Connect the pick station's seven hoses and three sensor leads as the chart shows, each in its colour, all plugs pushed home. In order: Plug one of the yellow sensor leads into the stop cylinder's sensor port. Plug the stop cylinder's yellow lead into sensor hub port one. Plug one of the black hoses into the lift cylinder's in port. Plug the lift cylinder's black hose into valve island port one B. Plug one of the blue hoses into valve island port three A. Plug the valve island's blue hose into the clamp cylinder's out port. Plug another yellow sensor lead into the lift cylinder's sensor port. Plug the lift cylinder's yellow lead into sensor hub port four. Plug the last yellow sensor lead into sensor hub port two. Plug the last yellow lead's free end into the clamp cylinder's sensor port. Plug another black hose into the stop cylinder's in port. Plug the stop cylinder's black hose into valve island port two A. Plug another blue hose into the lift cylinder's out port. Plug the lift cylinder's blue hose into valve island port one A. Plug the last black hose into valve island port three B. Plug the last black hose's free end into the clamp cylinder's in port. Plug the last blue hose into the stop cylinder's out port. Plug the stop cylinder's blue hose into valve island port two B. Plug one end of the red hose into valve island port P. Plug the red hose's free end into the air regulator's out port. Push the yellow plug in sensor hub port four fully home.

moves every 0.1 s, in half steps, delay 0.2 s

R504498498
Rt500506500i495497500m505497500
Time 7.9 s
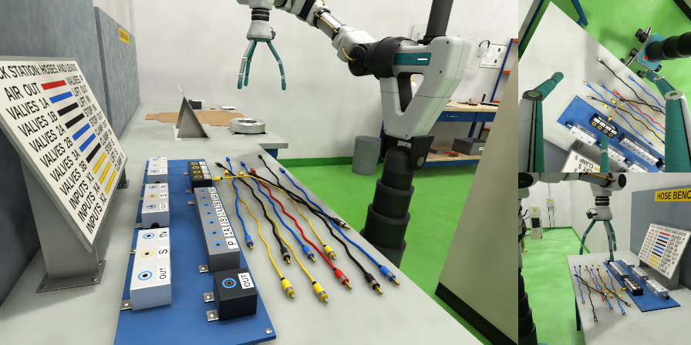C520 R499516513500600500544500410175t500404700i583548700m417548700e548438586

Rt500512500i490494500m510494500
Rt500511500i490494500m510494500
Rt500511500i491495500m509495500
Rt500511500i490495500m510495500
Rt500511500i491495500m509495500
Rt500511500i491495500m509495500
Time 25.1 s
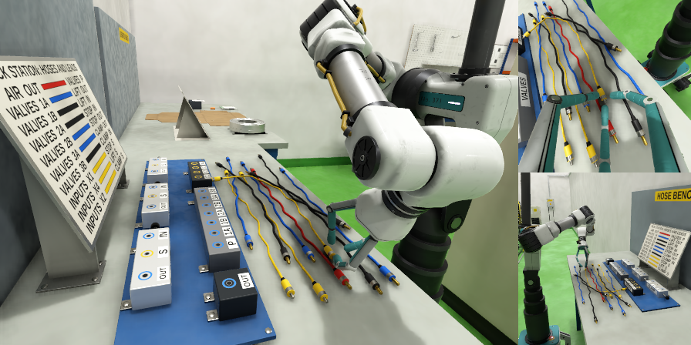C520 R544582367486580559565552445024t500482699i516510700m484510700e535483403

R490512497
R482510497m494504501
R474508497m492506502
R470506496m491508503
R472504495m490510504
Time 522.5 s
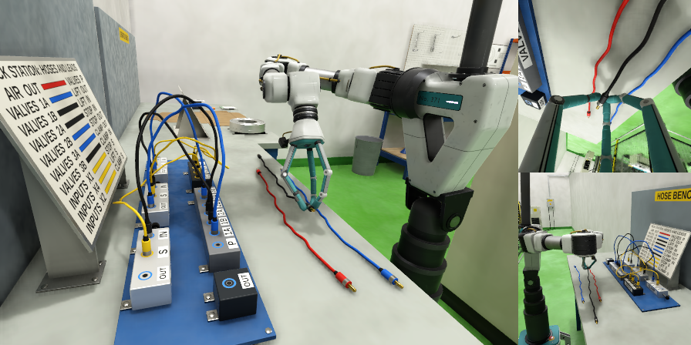C520 R534575398508587452599500516007t500486699i505506697m496507697e518503520

R476424505549442521500i477480486
R469434510549436525500
R465454518545434526500
R461468522540432530500
R460478528536430532500e501448446
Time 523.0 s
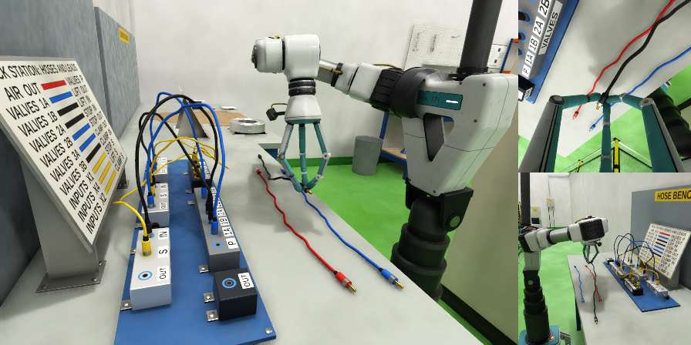C520 R529563401510598481588501547006t500486699i505506697m497507696e512489502

R460482530532430536500
R460482532528430540500i477479485
R460484534524430541500
R454488534520430543500
R444494533518430545500
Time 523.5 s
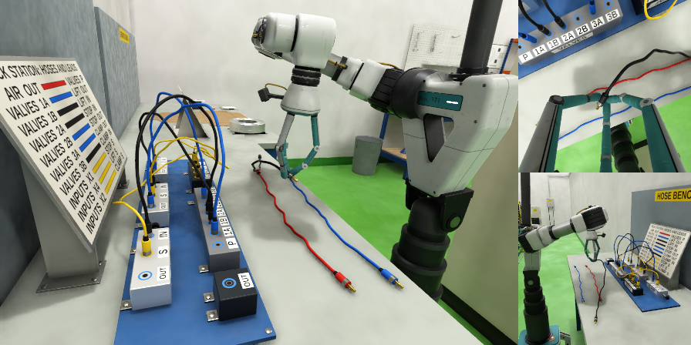C520 R520558408490599506556500583006t500486699i505506696m497507696e511479490

R430502530512430547500
R416508528507432548500e520502573
R406512527501432550500i477478485m521482487
R398514527497432550500
R387520524493436554500
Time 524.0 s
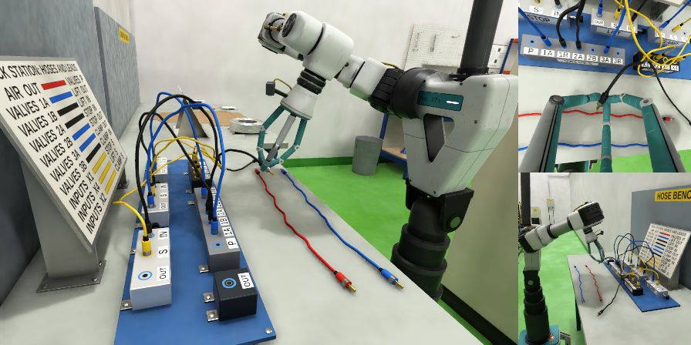C520 R505557414457590504510500599006t500486699i505506696m497506696e514476496

R377528519489442553500
R383536512487456551500e536578608
R398542505486468543500e526574578
R424540496488480533500e514556545
R446536493491490524500i478477485m521482488
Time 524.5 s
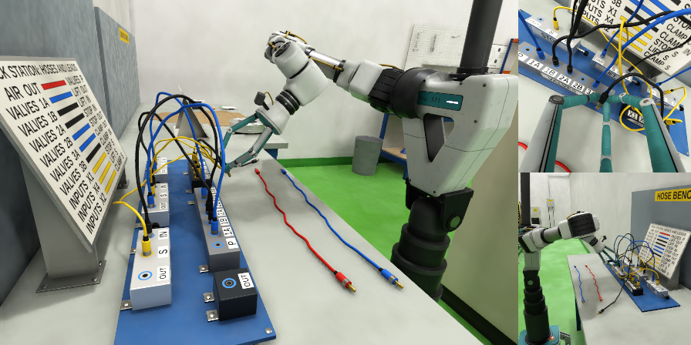C520 R480561418432570477468500595006t500486699i505506696m497506696e521486519

R468524494
R486512497
hold
hold
hold
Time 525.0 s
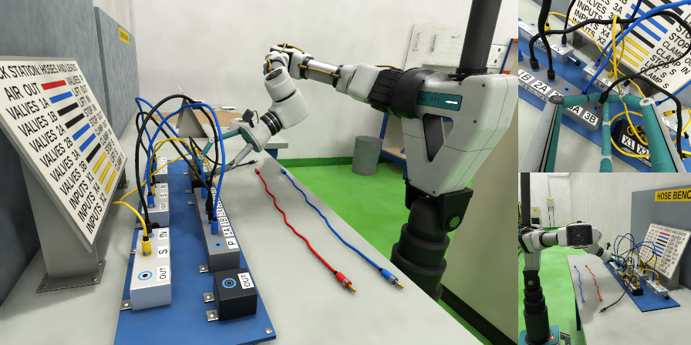C520 R468567417424556467460500592006t500486699i505505696m497506696e522494524

hold
Ri478477485m520482489
hold
hold
hold
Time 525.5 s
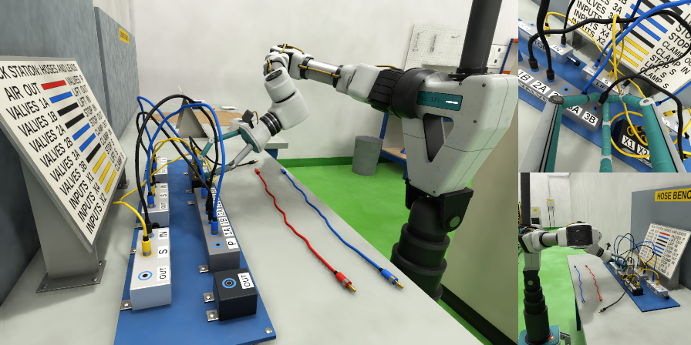C520 R468567417424556467460500592006t500486699i505505696m497506696e522494524

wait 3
R500502500494498500500i478476485m519482489
R498508502490498497500
R498512502486498497500
R498512502486500495500
R500508500490500497500
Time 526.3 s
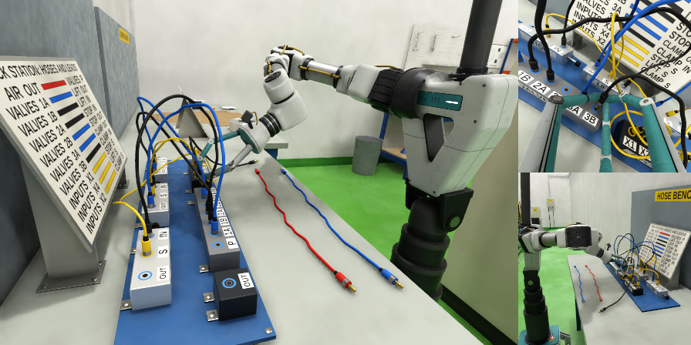C520 R468568417425556465460503591006t500485699i505505696m497506696e523495525

Rt501527489m518483490
hold
hold
R502496498
hold
R502498498
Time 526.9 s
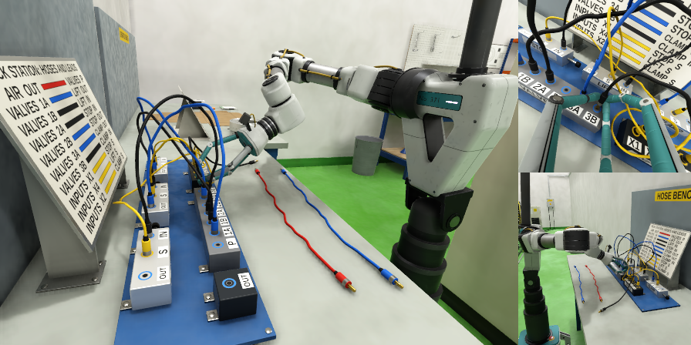C520 R467569417425555462460508591006t500485699i505505696m497506696e525498528

R502500498500500498500
R500502498
R500504498
R500504498t501528489m517483491
R500502498
R500500498
R502502498
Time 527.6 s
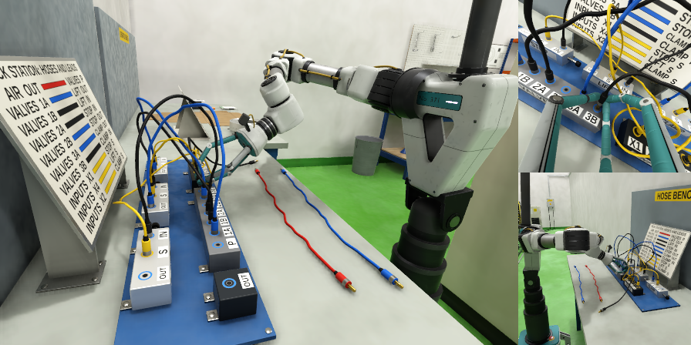C520 R467570417426555462460509591006t500485699i505505696m497506696e524498528

R504502500
R506504500
hold
hold
hold
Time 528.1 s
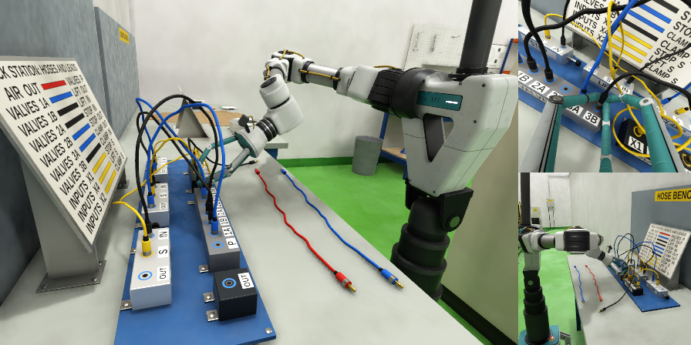C520 R467571417426555462460509591006t500485699i505505696m497506697e524499528

R506500500t501526489i480476485m513485492
R510500503t501524491i483478488m510486494
R512500503t501522492i485479489m508488495
R514500503t501521492i486481490m506489496
R510504501t501521493i487481491m505490497
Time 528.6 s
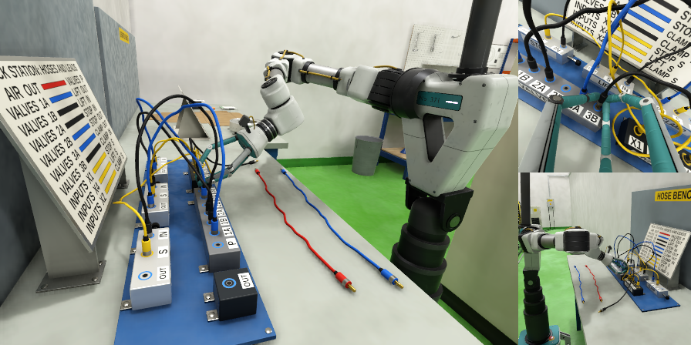C520 R467571417426555462460509591006t500484699i505504696m497505697e525499528

R508506500t500520493i485490493m514489492
Ri486491494m513489493
hold
hold
Rt500519494
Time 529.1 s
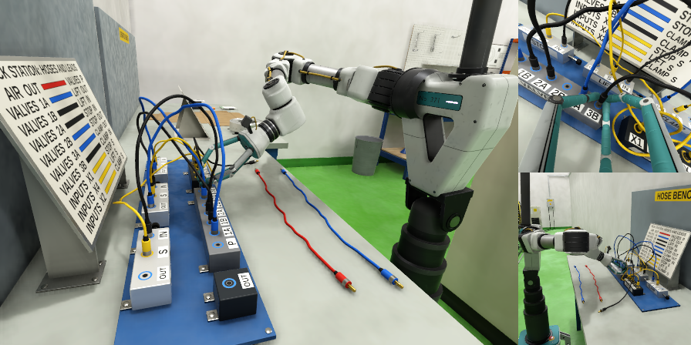C520 R468571418426555462460509591006t500484699i505505697m497506697e525500529

Rt500525491i479486489m519485489
R504506500502500494500t500528489i475484486m523482486
R504508500505498490500t500528489i474483486m524482486
R504508500507498486500t500528489
R506510500507498486500
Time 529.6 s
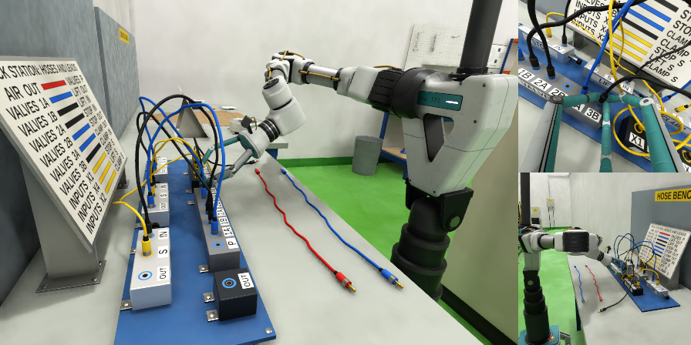C520 R468571418426556462460509591006t500485699i505505696m498506697e525500529

R504510500507498486500
R506506500507500488500e500488498
hold
hold
hold
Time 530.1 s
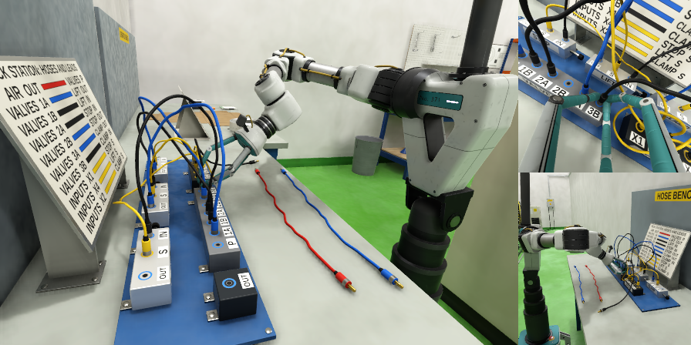C520 R469573418431562463460509591006t500485699i505505697m498506696e525498528

hold
R504502502
R504496502502500496500t500522492i481487491m516486491
R502482498513498487500t500509497i496496498m501495498
R500468492523498475500t500499500i508503502m489502502
R495456486536498458500t500498501i510504503m488503503
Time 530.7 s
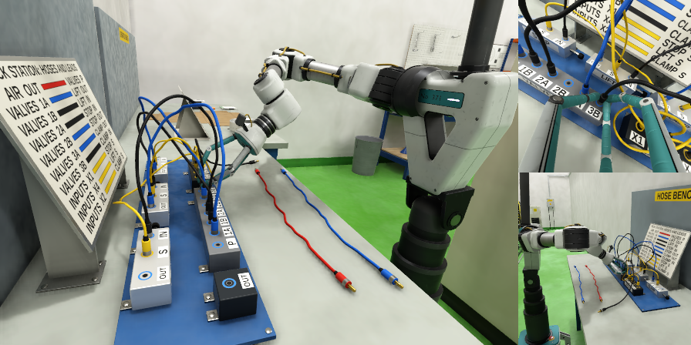C520 R469573418432564464460509591006t500485699i505505697m498506697e525497528

R491450479541498444500i511503503m490503503
R487458479542498432500
R487470481538498426500m499500500
R487480483532498428500
R489488485528498435500
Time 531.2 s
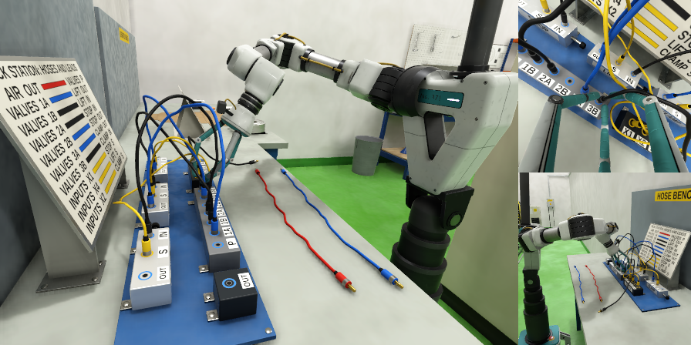C520 R468568417454586480461500592022t500482700i515509700m485509700e520486516

R491492487523498447500
R495494490516498461500e474508428
R498496494511500475500i504500500
hold
hold
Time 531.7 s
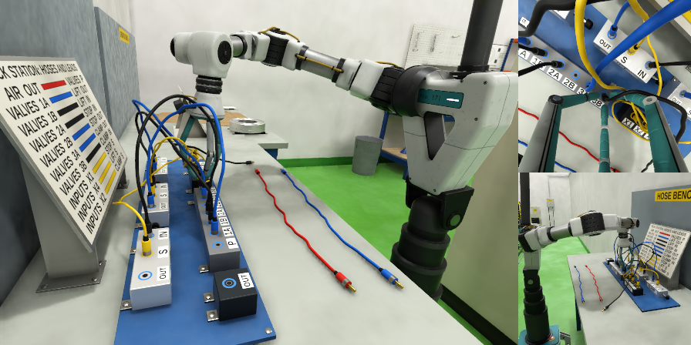C520 R468567416495600498460500591022t500482700i514509700m485509700e511485498

hold
Ri505500501
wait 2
R498502500500500502500i505499501
R496506502t500504500i500498500m503499500
Rt500506500i496497500m505497500
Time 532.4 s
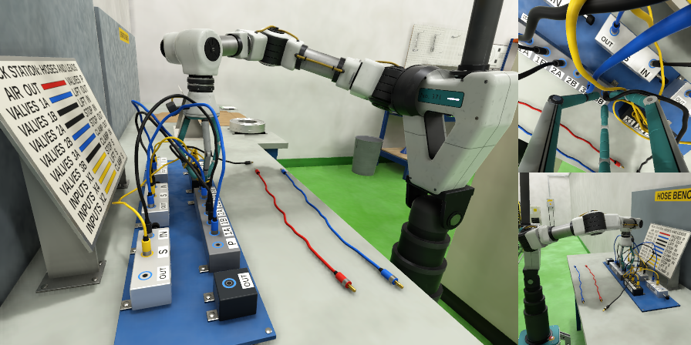C520 R469566416501600500460500592022t500482700i515509700m485509700e510485494

Rt500506500i496497500
Rt500506500i496497500m505497500
Rt500501500i496497500m505497500
Ri500499500m505497500
Rt500510497i491494496m510494496
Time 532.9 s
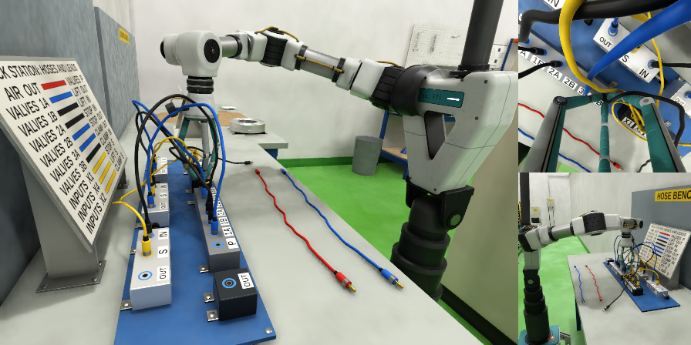C520 R468567416500600500460500592009t500489700i509506700m491505700e510485495

hold
Rt500510497
R504500498
R506502498i492494497
R506506498
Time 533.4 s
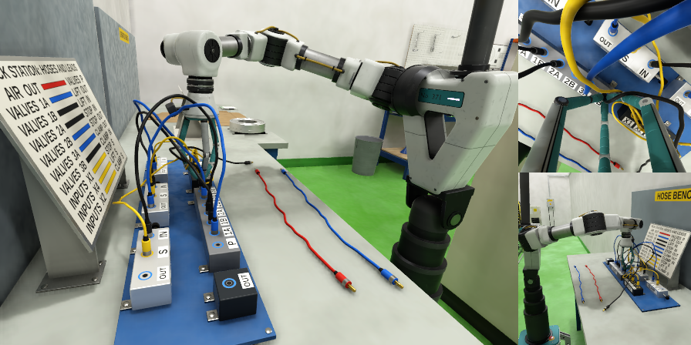C520 R468567416500600500460500592005t500491700i508506699m493504699e510485495

R506510498
hold
hold
hold
R506508502
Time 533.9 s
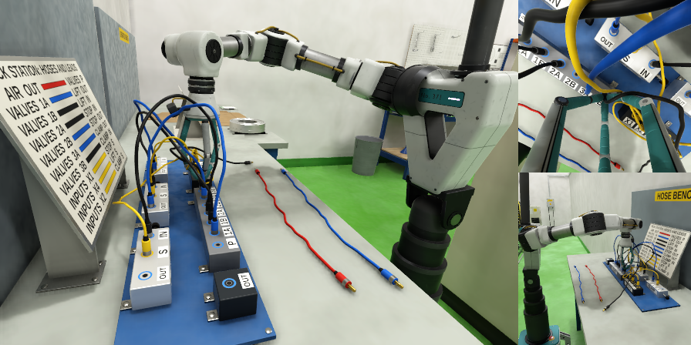C520 R468567416499600500460500592004t500491700i508506699m494504699e510486495

R508510502
hold
R506510502
hold
hold
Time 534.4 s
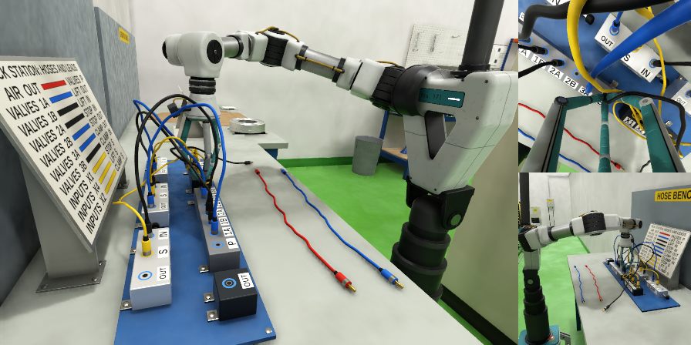C520 R469568416499600499460500592004t500491700i508506699m494504699e510486495

R506510502
hold
R506512502
R506516502
R506518502
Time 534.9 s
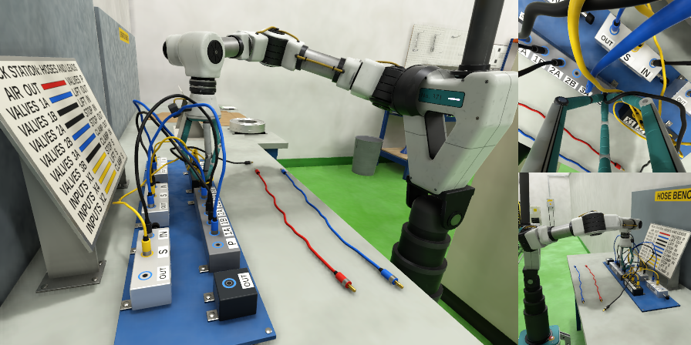C520 R469568416499600499460500592004t500491700i508506699m494504699e511486495

R504520502
R504524502
R504526502
R504528502
R504526502
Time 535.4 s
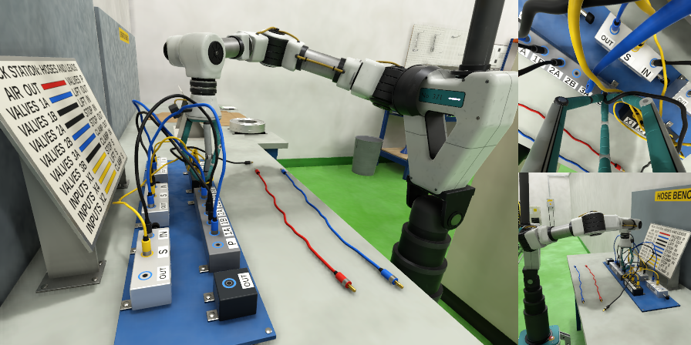C520 R469568416499600499460500592004t500492699i508506699m494504699e510486496

hold
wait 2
R504512502t500506498i493494498m506496498
R506504504500498502500t500499499i499498499m499500499
R510500507493500520500t500490500i508503500m490505500
R516498509482500543500t500486501i512506501m486507501
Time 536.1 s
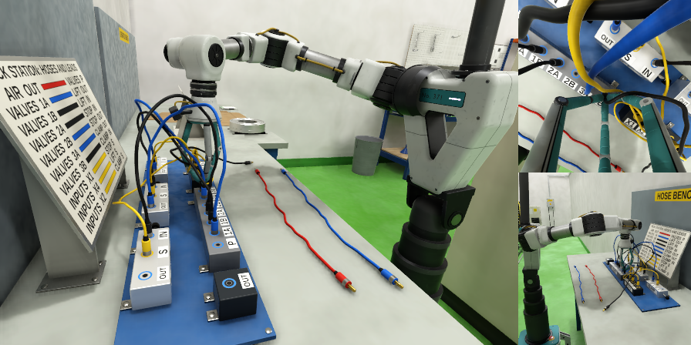C520 R469569416499600499460500592004t500492699i508506699m494504699e510487496

R525496513470500570500t500487501i512507502m488507502
R533492514459500590500t500494500i510505501e565490632
R537494512457498594500t500499500i507503501m499501500e564494618
R536496506457496590500e551510595
R536494504462496578500e533534566
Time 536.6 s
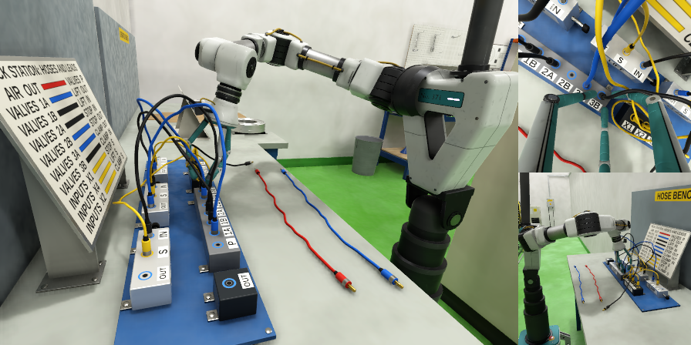C520 R469569418467594488461498592034t500476700i520512700m480512700e517485511

R540482504471496555500i499499500e525530549
R548466511t500497500i500500499m496502500
R557448519493500512500t500491500i505503499m491505500
R569438528500500502500t500490500i507504500m491505500
R580428534504502492500i505503500
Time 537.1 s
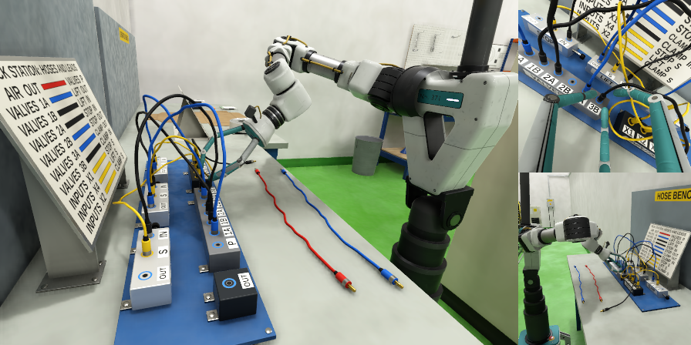C520 R473566419430564469459500591036t500476700i523513700m480512699e525488525

R588418539509500482500
R592404541516502469500e561458549
R588402543520498459500t500504500i497498500m503498500
R563424553520492461500t500510500i492496500m508495500
R532456574516486465500t500513500i490494500m511494500
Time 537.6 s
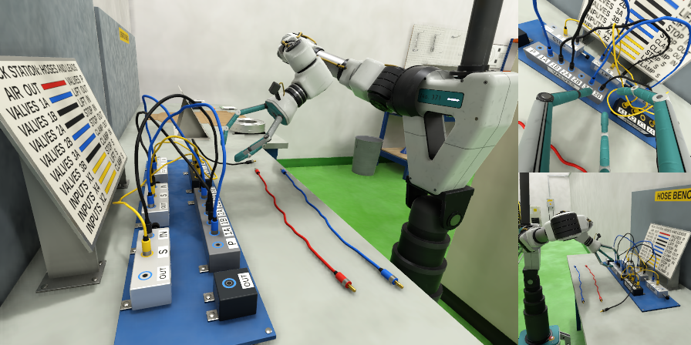C520 R489552426432567470460500592056t500466700i530517699m470517700e534483534

R504482606516478469500t500511500i490494500m510494500
R489496634518472467500t500507498i492496498m508495498
R484502651520468467500t500520493i476486491m524486491
R486504655522466467500t500503499i496498499m504498499
R486506655524464469500t500509498i488493496m512493496
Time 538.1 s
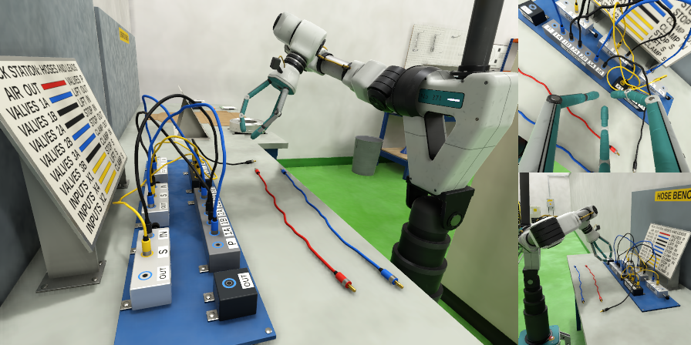C520 R497543443453585475451499587025t500482699i517509699m484509699e549490548

R486506653526464469500t500490503i510506504m489507504
R486514651528464471500t500491503i510506504m490506504
R486526645529466474500
R489554634527470477500t500498501
R490582620527474479500
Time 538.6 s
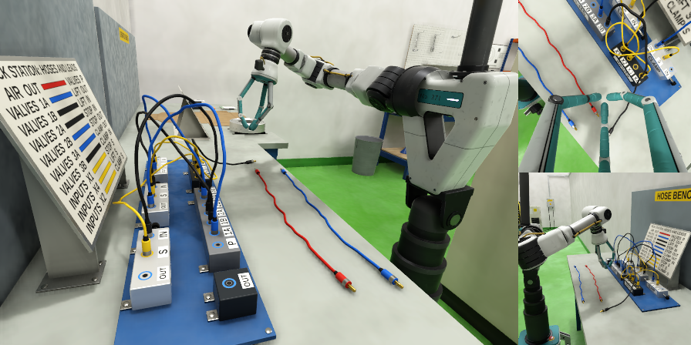C520 R496546475479596480431500573018t500484699i513507698m487507699e561504557

R492606608525476483500
R493616594523478485500
R496614574519482489500
R499602552512488493500
R500582530
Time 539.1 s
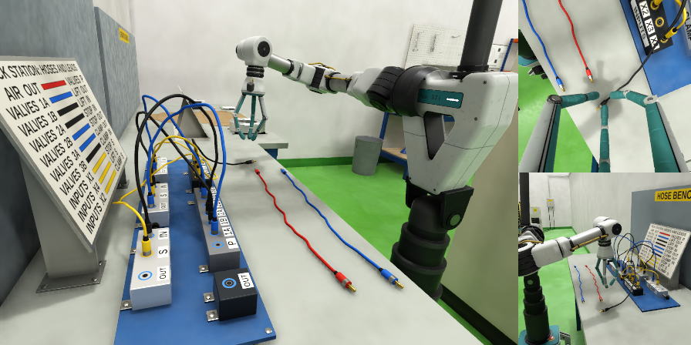C520 R494562501496600494419500558024t500482700i516509700m484509700e565509559

R501562514504496500500
R502536504
R502516500
hold
hold
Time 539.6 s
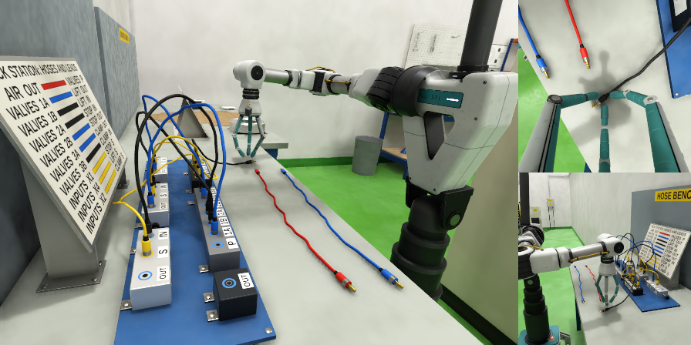C520 R494579508500600500415500553024t500482700i516509700m484509700e567512560

hold
R504496504500516500500
R508496508500530498500
R509496515500544498500
R509494517500548498500
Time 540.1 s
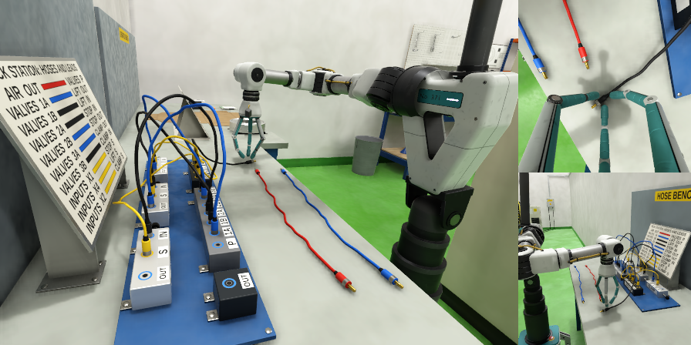C520 R494580509499600500417500556024t500482700i516509700m484509700e568512560

R509494515500544500500
R507496512502536500500
R506496506502522500500
hold
R502498500500504500500
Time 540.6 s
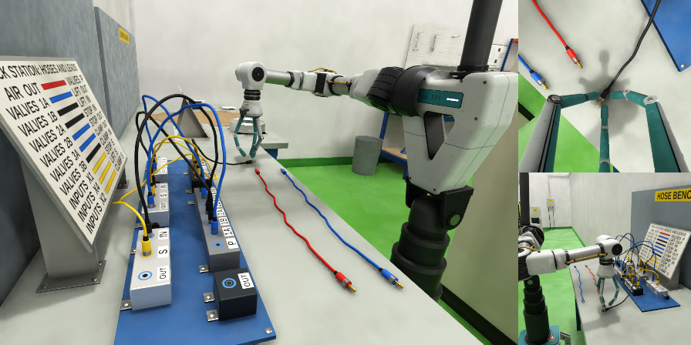C520 R496579512500600500437500578024t500482700i516509700m484509700e570513561

hold
hold
hold
R504506498t500498500i502501500m498501500
R504514498
R504524500
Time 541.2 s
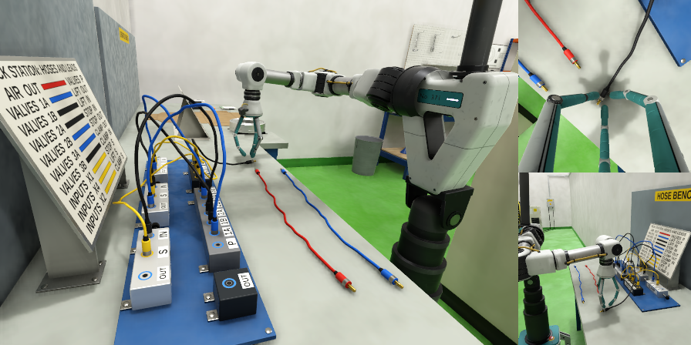C520 R496580512500600500439500580024t500482700i516509700m484509700e570513561

R504528500
R504526500
R504524498
R502518498
R502514498
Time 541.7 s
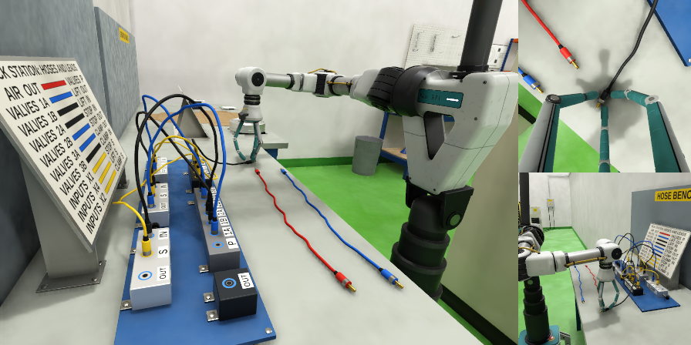C520 R496584512500600500439500580028t500480700i518510700m483510700e570513561

hold
R502502498
hold
hold
Rt500505500i496498500m505498500
hold
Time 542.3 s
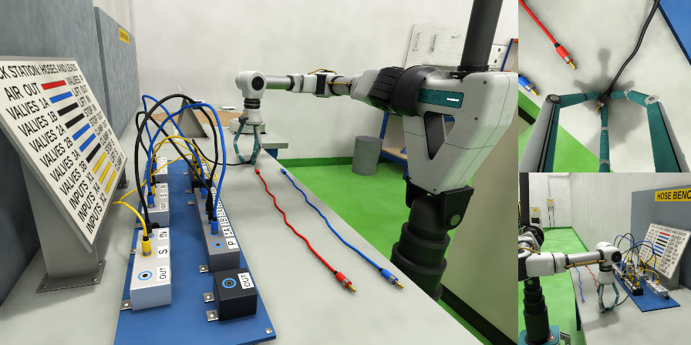C520 R496587512500600500439500579028t500480700i518510699m482510699e570513561

Rt500505500i496498500
Rt500505500i496498500m504497500
Rt500500499i500499500m504497500
Rt500504498i495497498m505496498
Rt500511496i488492495m512493495
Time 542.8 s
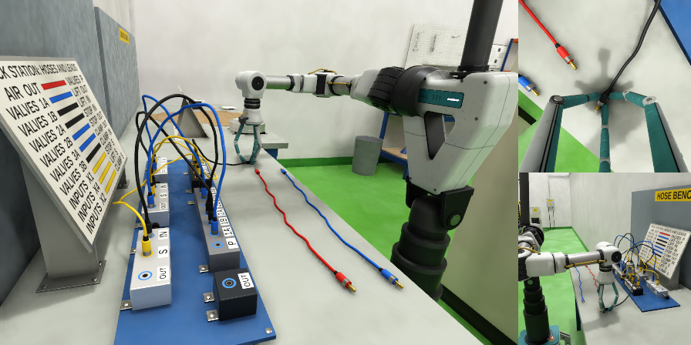C520 R496587512500600500439500579019t500484700i514509700m487508700e570513561

Rt500518494i481489492m518489492
R500498498504502494500t500518494i484488493m515489493
R496498496515502483500i492489496m508488496
R492496492524500469500i494488496m507488496
R491496487530500462500m507487495
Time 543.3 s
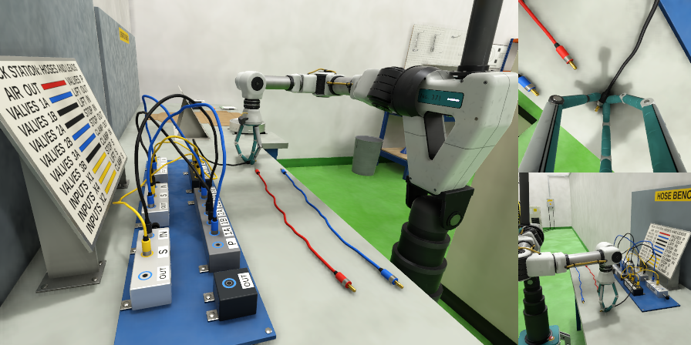C520 R496587512501600500439500580008t500485699i505507696m495507697e570513561

R491496487532500460500i494488496e379454435
R493496490534500460500m506487496e386458430
R493498490534500460500i488492494m512490494e386464420
R493498490534500460500
R493500490532500460500
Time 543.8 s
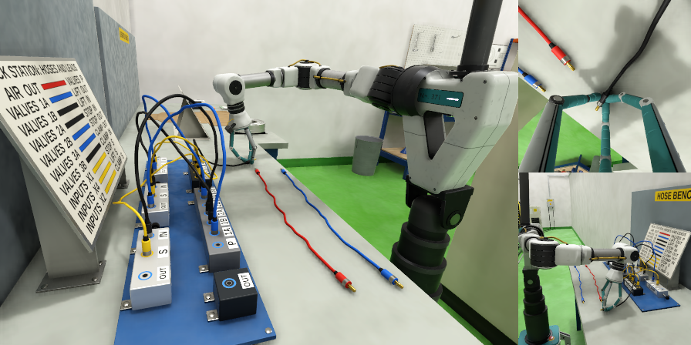C520 R496587512528594520440500580005t500486699i505504696m495505697e549505551

R492500492532500460500
R494496492528500465500
R496488494
R502472498504500494500
R506454502491500512500
